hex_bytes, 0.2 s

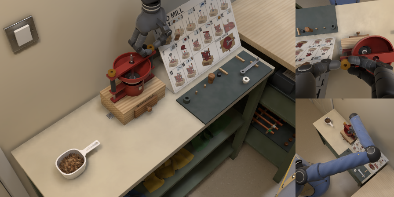R 14 879 940, 0 100 0, -84 0 -54, 17, tips 0 -22 158, 15 17 160, -15 18 160. Base. Camera 1095, 0 78 63, 100 0 0

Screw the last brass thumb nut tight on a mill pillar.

8097FF8008027FFC9AFD280080D7EE8007E17EE8007EC7F9800800800
